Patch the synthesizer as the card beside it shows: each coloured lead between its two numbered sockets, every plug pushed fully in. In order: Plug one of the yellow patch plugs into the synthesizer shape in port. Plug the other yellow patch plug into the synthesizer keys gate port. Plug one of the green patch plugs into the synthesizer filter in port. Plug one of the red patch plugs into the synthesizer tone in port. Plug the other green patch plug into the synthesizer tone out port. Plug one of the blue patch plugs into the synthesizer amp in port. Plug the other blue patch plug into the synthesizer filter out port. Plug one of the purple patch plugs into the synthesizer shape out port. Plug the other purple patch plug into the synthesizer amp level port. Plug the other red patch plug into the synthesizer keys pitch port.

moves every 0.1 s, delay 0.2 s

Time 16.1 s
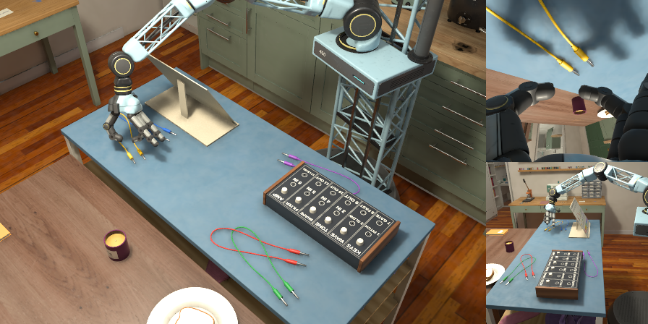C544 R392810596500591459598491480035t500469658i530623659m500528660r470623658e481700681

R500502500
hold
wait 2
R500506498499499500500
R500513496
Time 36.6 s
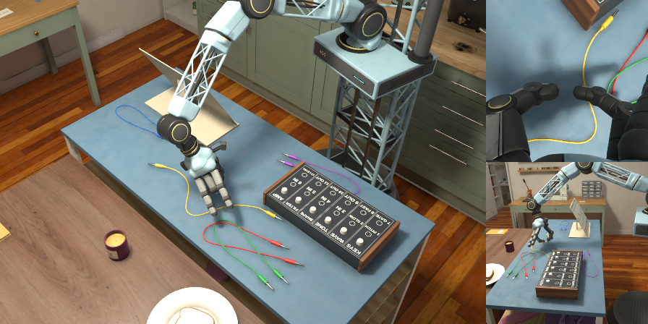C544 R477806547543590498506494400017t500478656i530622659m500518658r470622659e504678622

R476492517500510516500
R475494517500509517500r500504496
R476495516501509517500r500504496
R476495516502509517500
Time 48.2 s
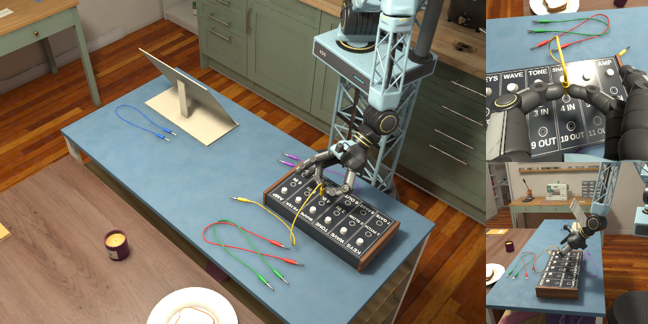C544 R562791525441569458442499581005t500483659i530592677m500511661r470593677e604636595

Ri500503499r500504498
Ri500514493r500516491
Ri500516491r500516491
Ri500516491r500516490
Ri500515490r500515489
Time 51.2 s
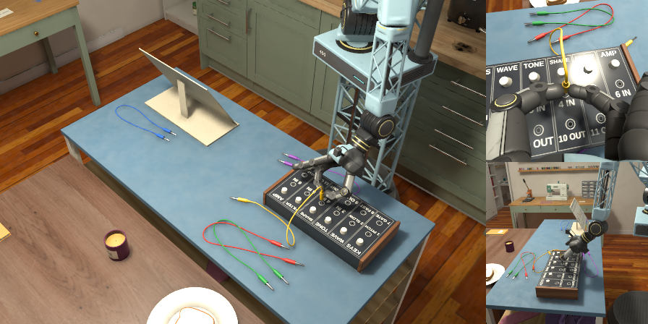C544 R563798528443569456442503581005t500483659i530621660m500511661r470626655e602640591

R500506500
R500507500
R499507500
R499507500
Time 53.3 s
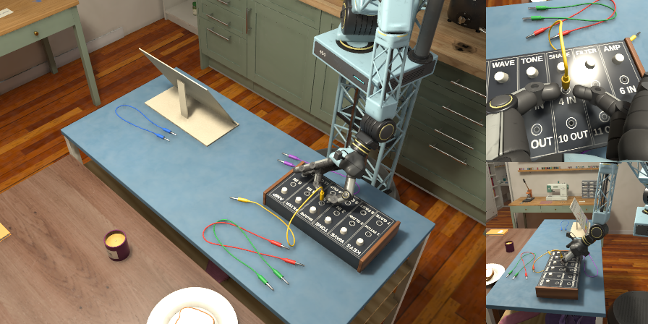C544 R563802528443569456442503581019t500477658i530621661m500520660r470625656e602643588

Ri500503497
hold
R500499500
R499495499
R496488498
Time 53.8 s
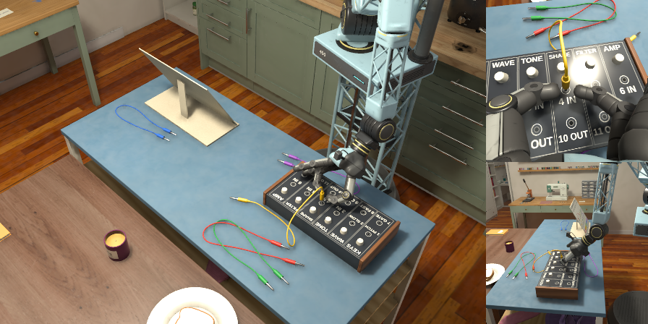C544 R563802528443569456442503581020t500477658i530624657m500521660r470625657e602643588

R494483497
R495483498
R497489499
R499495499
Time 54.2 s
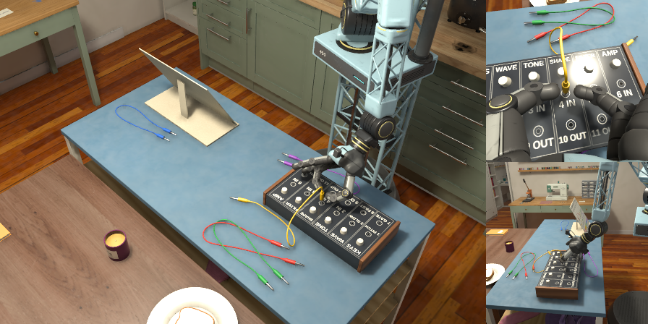C544 R562797527443569456442503581020t500477658i530625657m500521660r470625657e601639592

hold
hold
hold
R498499499t500504500m500496500
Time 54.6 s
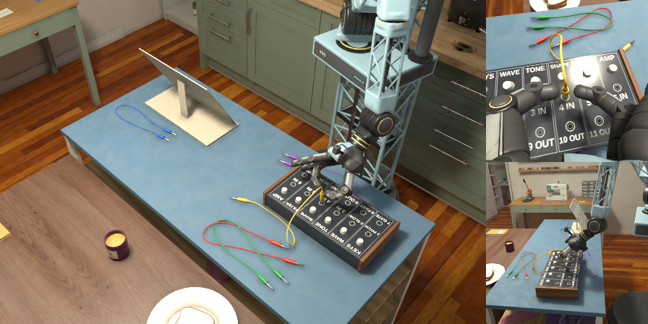C544 R561795526443569456442503581020t500477658i530625657m500521660r470625657e601638593

R496499498t500505500m500495500
Rt500505500m500495500
Rt500504500m500495500
Rt500503500m500495500
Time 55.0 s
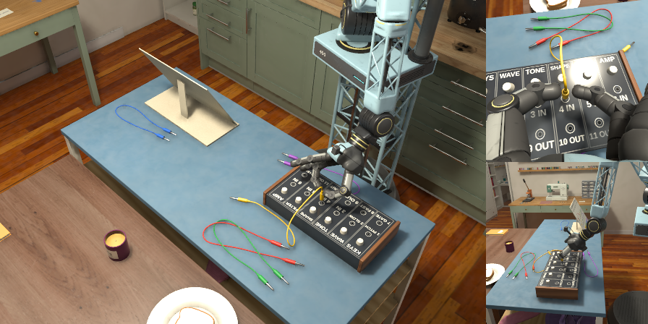C544 R560795526443569456442503581012t500481658i530625657m500516660r470625657e601638593

Rt500503500m500495500
R502500501t500504500m500494500
R503501502t500504500m500495500
R503503502t500503498i500499501m500494497r500499501
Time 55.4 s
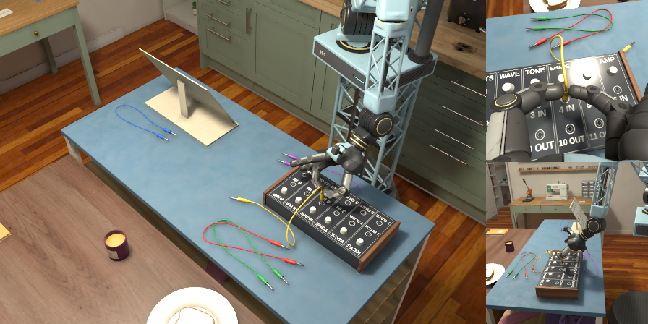C544 R560795526443569456442503581004t500484658i530625657m500511661r470625657e601638593

R501506501t500510494i500494505m500484490r500494505
R500509500t500516490i500493506m500476483r500493506
R499509500t500519488i500492506m500473481r500492506e503507493
R499506500i500492506r500492506e503504496
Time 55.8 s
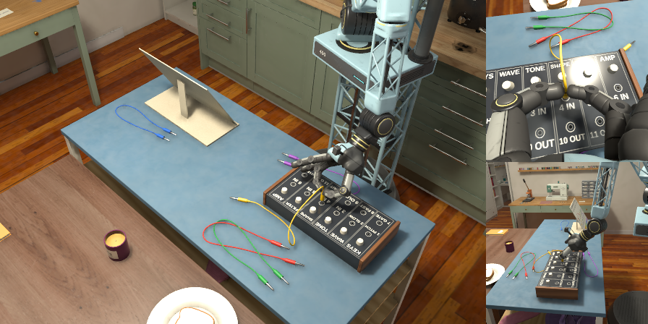C544 R561797526443569456442503581001t500485659i530619662m500509660r470619661e601639592

Ri500492506r500492506
Ri500492505r500492505
Ri500492505r500492505
Ri500492505r500492505
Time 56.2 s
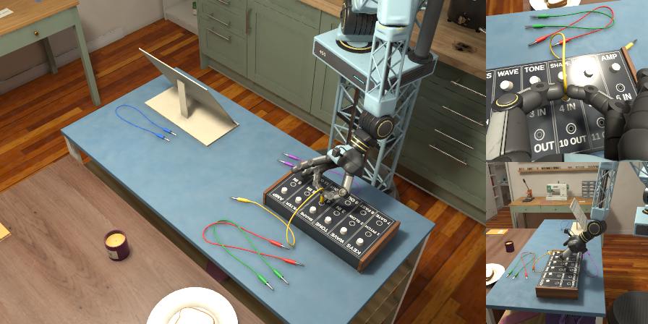C544 R561798526443569456442503581000t500485659i530610668m500508660r470611668e602640591

R500506501i500492505r500492505
R500509501i500492504r500492504
R500512501i500494503r500493504
R500513501i500495502r500494503
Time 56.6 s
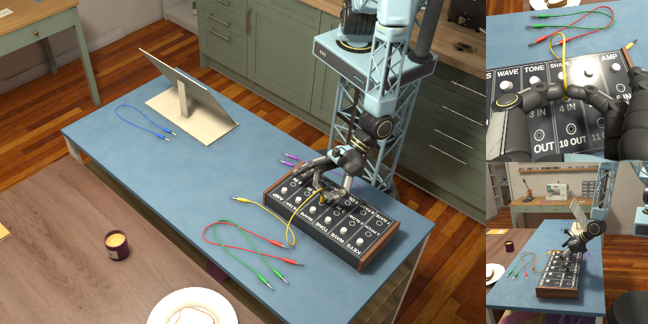C544 R561798526442569456442503581000t500485658i530601674m500508659r470601674e602640590

R500511501
R500511501
R500511501
hold
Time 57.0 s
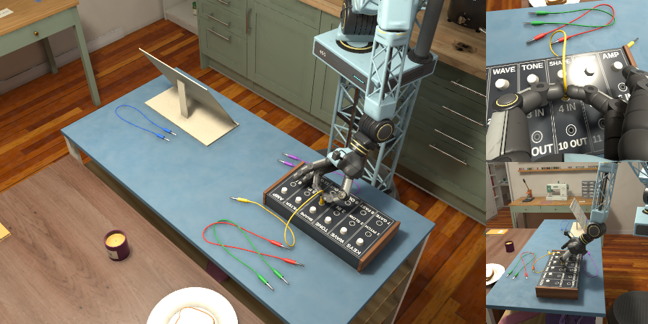C544 R561800526441569457442501581000t500485658i530596676m500508659r470598675e602642588

hold
R500505501t500515490i500502499m500478485r500499500
R500501501t500502497i500513493m500495495r500510494
R500498501t500487499i500520488m500516500r500513493
R500496501t500481501i500521486m500523502r500522486
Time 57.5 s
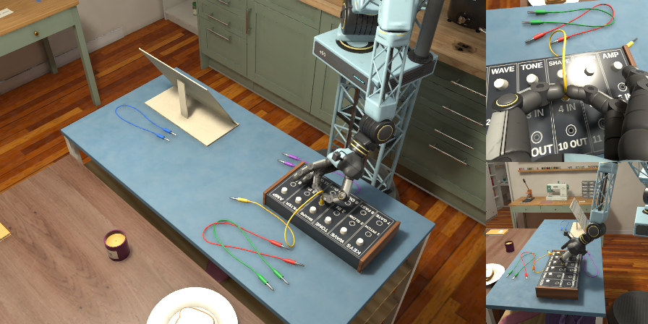C544 R561801526442569458442501581000t500485658i530597675m500508659r470598675e602642589

R502494502t500481502i500518487m500524503r500518487
R505493504t500489501m500512501
R510490508t500496500i500505496m500504500r500505495
R514486511r500504496
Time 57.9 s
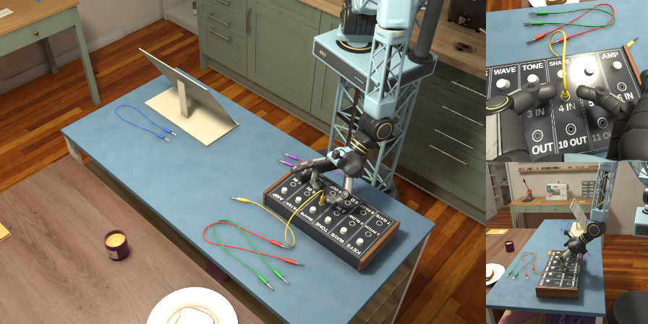C544 R561799526443569457442503581039t500468659i530622659m500530660r470621660e602640591

R517484512t500501500
R516485512r500503497
R512485510
R508483509
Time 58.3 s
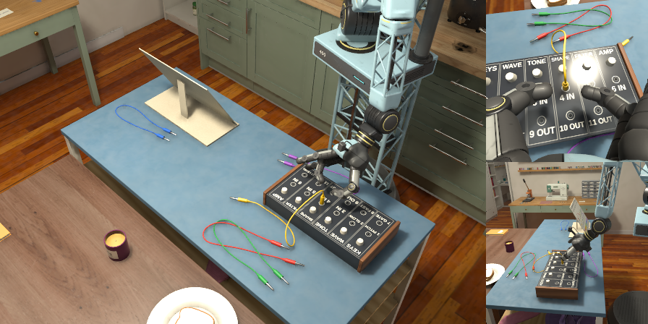C544 R567793531443569456442503581042t500466658i530625657m500532660r470621660e605635597

R507474512501499500500r500503497
R506467516501498499500
R495474515503493496500r500503497
R482487511505487494500r500503497
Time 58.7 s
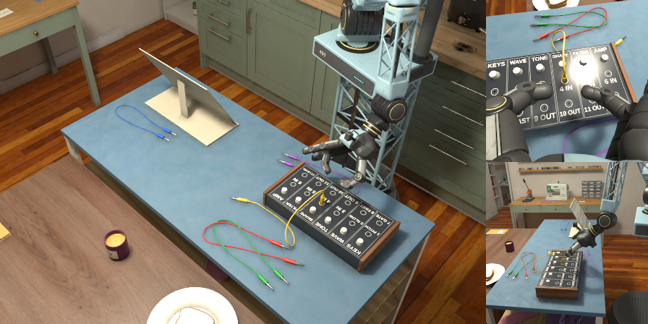C544 R571784535443570456441503581042t500467658i530625657m500532660r470619662e606626607

R475498506507484493500r500506495
R477502504508483493500
R480503504508483493500r500505496
R480504503508483493500r500503497
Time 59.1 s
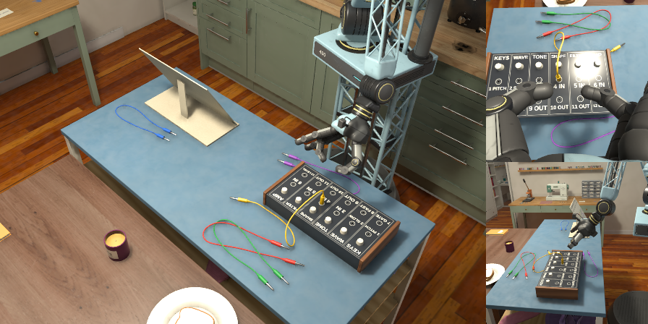C544 R564780539459578453426502567042t500467658i530625657m500532660r470622660e596620618

R479504502508483494500
R479505501509483495500
R480505500509483495500
R480506501509484495500
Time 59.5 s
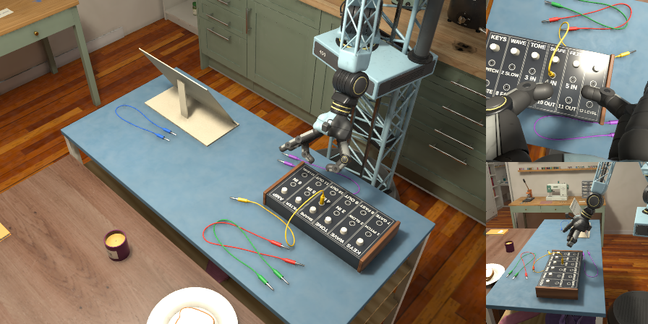C544 R557781540475585454413501550042t500467658i530625657m500532660r470624657e585619622

R480505501509484496500
R481505500509483497500
R481506499510483498500
R480507500510484498500
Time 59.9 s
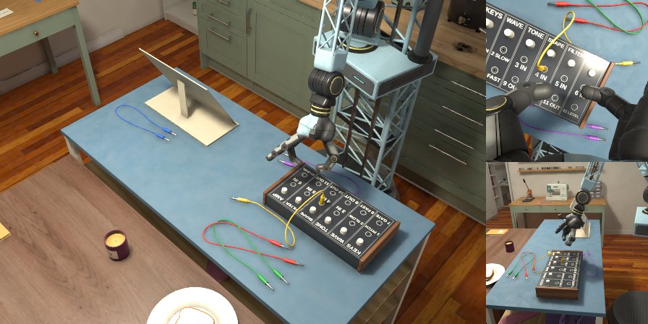C544 R549784541489592462404500528042t500467658i530625657m500532660r470625657e574621622

R481506499510484499500
R481506500510484499500e485511489
R481507499510484500500
R481507499509483501500
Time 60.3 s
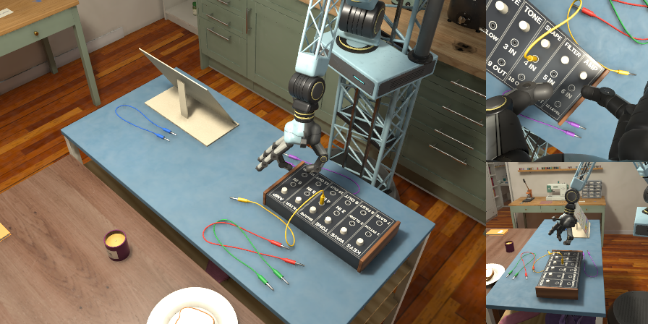C544 R541787541499597474400500504042t500467658i530625657m500532660r470625657e569625617

R482507499509483502500
R482507500510484502500
R482507500510484503500
R482508499510484503500
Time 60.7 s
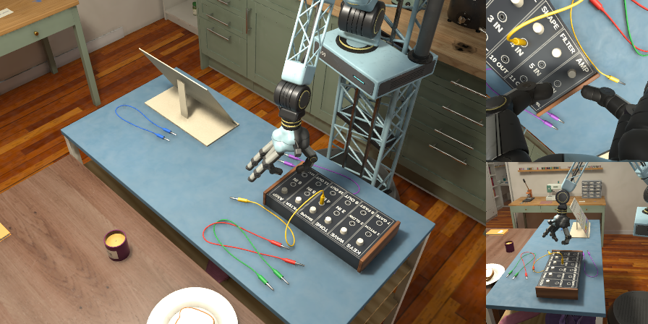C544 R534790541502599487402499480042t500467658i530625657m500532660r470625657e565631611

R483508499509483504500
R482508499509483505500
R483508500508484505500
R484508499508484505500
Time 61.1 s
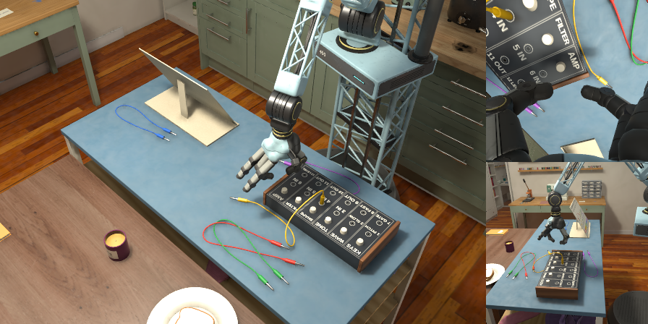C544 R526793540498600501410499457042t500467658i530625657m500532660r470625657e564637604

R483509500508484506500
R483509500508483507500
R484509499507483508500
R482510500506484508500
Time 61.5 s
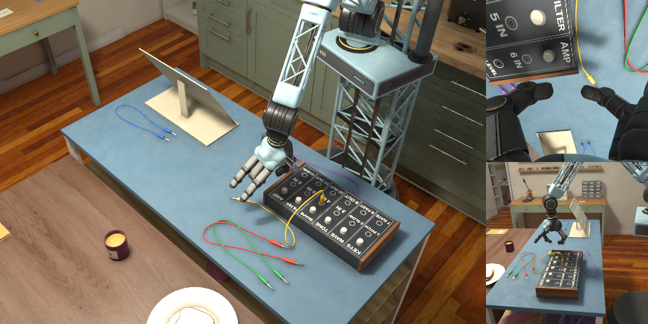C544 R518796540489599511422499437042t500467658i530625657m500532660r470625657e565642598

R477515500506485507500
R473520499505487507500
R476526497
R483527496
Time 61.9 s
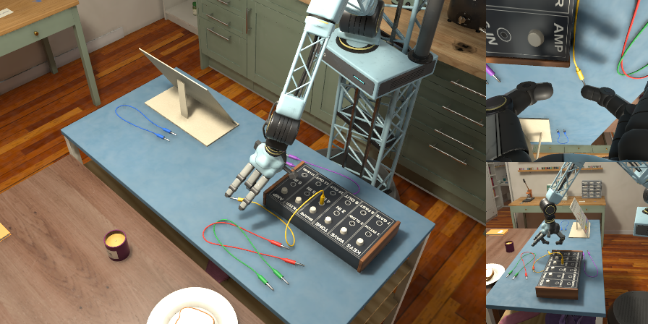C544 R510801540476596516438498421042t500467658i530625657m500532660r470625657e566648591

R489522497
R494515498
R498507499
hold
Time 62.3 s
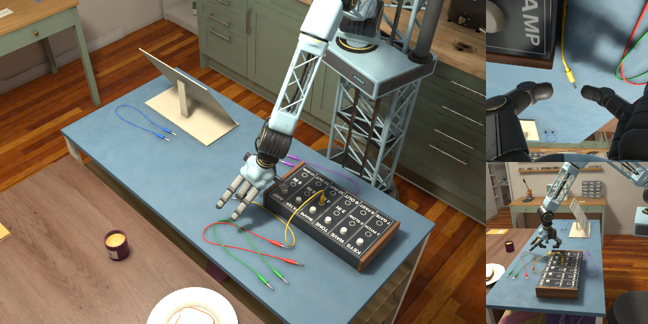C544 R503811539473595517441498419042t500467658i530625657m500532660r470625657e563656586

R500500500500499500500
hold
hold
R497506502t500502500m500498500
